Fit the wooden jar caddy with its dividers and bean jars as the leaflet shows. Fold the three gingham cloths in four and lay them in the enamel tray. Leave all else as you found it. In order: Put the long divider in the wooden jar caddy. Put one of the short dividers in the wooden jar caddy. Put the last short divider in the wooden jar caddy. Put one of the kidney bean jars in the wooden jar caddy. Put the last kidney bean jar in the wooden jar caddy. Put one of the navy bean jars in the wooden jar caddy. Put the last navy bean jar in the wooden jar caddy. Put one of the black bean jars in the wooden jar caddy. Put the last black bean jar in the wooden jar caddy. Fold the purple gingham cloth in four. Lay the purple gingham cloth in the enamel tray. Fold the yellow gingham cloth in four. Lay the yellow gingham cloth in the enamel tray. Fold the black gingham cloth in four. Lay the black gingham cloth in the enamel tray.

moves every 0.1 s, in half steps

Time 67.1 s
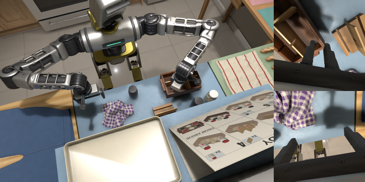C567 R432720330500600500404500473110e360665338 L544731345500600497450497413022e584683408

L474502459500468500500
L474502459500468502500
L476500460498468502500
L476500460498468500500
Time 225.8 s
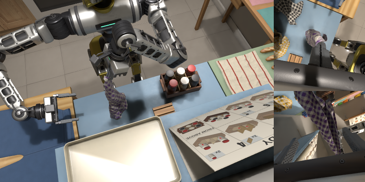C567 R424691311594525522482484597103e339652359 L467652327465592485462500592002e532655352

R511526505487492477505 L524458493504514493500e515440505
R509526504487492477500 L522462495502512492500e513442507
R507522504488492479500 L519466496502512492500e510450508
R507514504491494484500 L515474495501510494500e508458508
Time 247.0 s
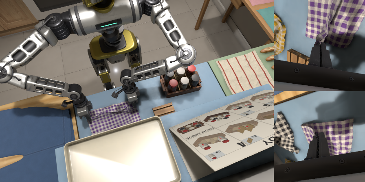C567 R423742310511592462474540588002e355657339 L485742327511592461475540588002e546669361

R490526526 L488526526
R490528525e487526513 L489528524
R489528522 L491530523
R489528520 L491528521
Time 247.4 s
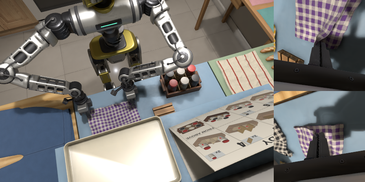C567 R421748315511592461475540588002e353662341 L483749333511591461475541588002e544674361

R494526517 L492524517
R495520513 L495520511
R496514507 L498514508
L499508504
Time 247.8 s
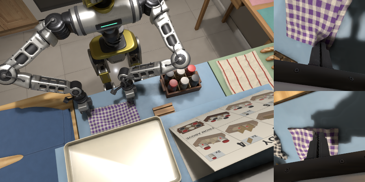C567 R420753318511592461475540588002e353664342 L481753336511591461475541588002e543678361

hold
L500500500
R500500500
R500500502500500500515 L500500500500500500516
R499498504 L499498504
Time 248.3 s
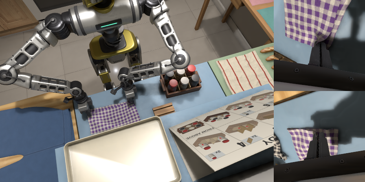C567 R420753318511592461475540588006e353664342 L481753336511591461475540588012e543678361

R499496506498500500526 L496496507498500498520
R498496508 L496496507
R498498510500500498506 L496496507500500500506
R498496508 L498494508
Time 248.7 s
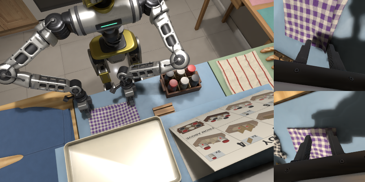C567 R419753320512591461475541588038e352664343 L481753338512591460475541588038e542678361

R498494508500500500507 L498494508500500500507
R498494508 L498494508
R498496508 L496494507
hold
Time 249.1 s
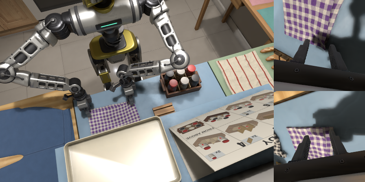C567 R419751322512591461475541588045e351664344 L480751339512591460475541588045e542678361

hold
R500500500
hold
R500498500 L500498500
R500494500 L500490500502498502500
R498488498500500500503 L500478500503496505503e507482497
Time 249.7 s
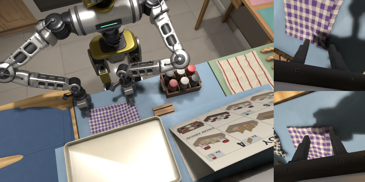C567 R419750322512591461475541588045e350664344 L480749339511592461474540588046e542678361

R498480498502500500500 L500464500505492505500
R498472498 L498454498509488506503
R499468496502500500500 L494454490508484508500
R497466495503500503500 L491460486508480510500
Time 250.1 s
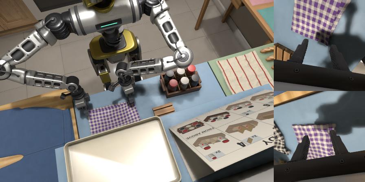C567 R419744321511592462475539588048e349661345 L479740338509594468463534587051e544673360

R493466492 L489470485508474510500
R492468488502502500503 L489478485506470510503
R491470486 L485482484506470510500
R489470483502500500500 L485482482506470510500
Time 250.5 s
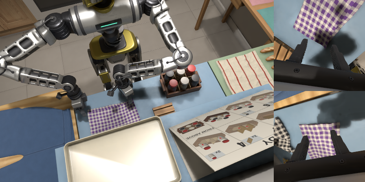C567 R417737319510593464475538589051e346658348 L476735335509596475442525577054e543673359

R486472480 L484482480508468510500
R484474480502500500500 L482482478508468510504
R484476480502500500500 L482484480506470510500
R486476479502500500503 L482488482506470510500
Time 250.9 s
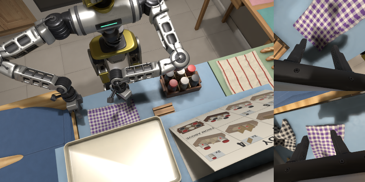C567 R413731314510593465475536590051e343655352 L472731330506598482423516562058e539673358

R484476478 L482490482506468510500
R484476480 L480492479506468510500e483502494
R484476480 L480496481505468507500e481502494
R484476478502500500500 L481498484505468505500e477504493
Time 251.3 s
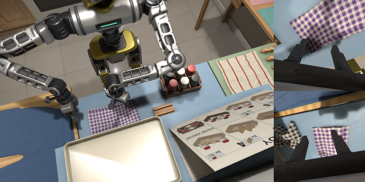C567 R410725310510593466475536590054e341654355 L468730326504599488409509541058e534674357

R484476478 L479502485505468505500e475508494
R485476476 L479504485503468505500e473506494
R485478476 L479506485503468503500
R485480474502500502500 L479508485505468503500
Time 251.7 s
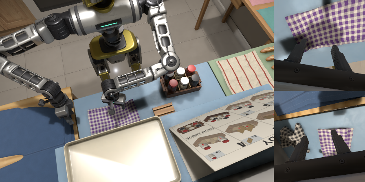C567 R406720304510594467475535590054e340652357 L463731323504600493402505517058e528676355

R486482472 L478510487505468505500
R486482472500500500500 L478510487503468505500
R488484471 L476510487503468503500
R488486469 L476510487505468503500
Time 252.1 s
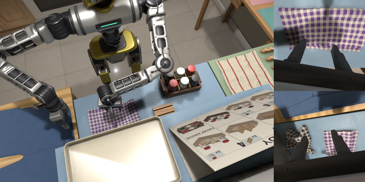C567 R403717298509594467474534590054e340652357 L458733320502600497400502492058e522678355

R488488471 L478510487505470503500
R489488475 L482510490503472503500
R494490482 L485506493502480502500
R497494487 L491504494502486502500
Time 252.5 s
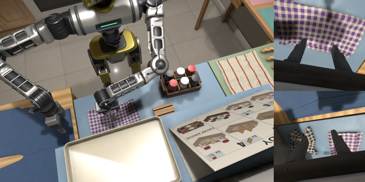C567 R401714293509594467474534590054e341651356 L454735318500600500403500474058e516680355

R498498491 L495502497
hold
hold
hold
L502508498
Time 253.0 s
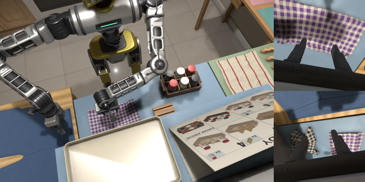C567 R401714292509594467474534590054e341651355 L454735317500600501404500472058e515680355

L500520498
L500532498498502500500
L500542500
L500550498500502500500
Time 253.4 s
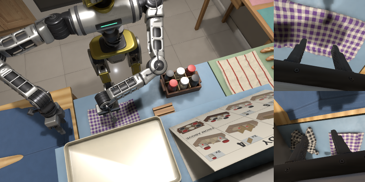C567 R401714292509594467474534590054e341651356 L454741317500600500404500473058e515683356

L500552498500504500500
L498550498
L500546500
L500534500498502500500e495506503
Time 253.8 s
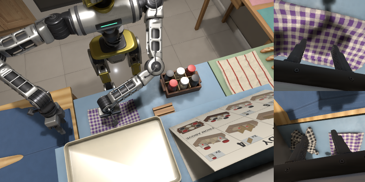C567 R401714292509594467474534590054e341651356 L454753317500600500403500475058e512687358

L500522500
L500510498
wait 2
L500500500
L500502500
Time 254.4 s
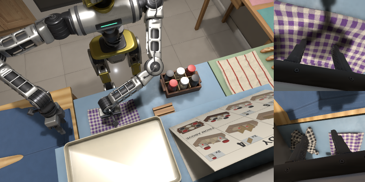C567 R401714292509594467474534590054e341651356 L454756317500600499403500476058e512688358

L500504500
L500504500
L500502500500500500495
L500502500
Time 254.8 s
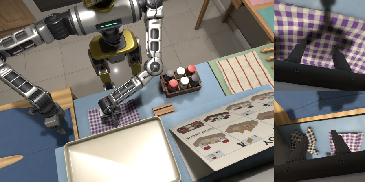C567 R401714292509594467474534590054e341651356 L454756317500600499403500476054e512688359

L500504500500500500497
L500504500500500500490
L500504500500500500495
R500500500
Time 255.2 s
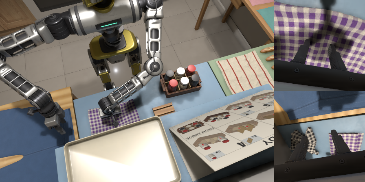C567 R401714292509594467474534590054e341651356 L454757316500600499403500476044e511688359

L500504500502500500495
hold
L500506500500500500500
R500500500
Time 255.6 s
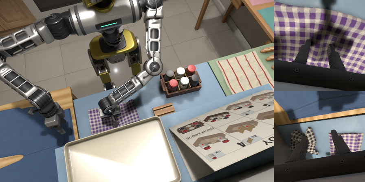C567 R401714292509594467474534590054e341651356 L454757316500600500403500476040e511688359

L500504500500500500492
hold
L502506500500500500493
hold
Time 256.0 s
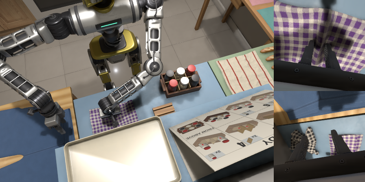C567 R401714292509594467474534590054e341651356 L454757316500600499403500476025e511688359

L502506500500500500492
hold
L500506500500500500493
hold
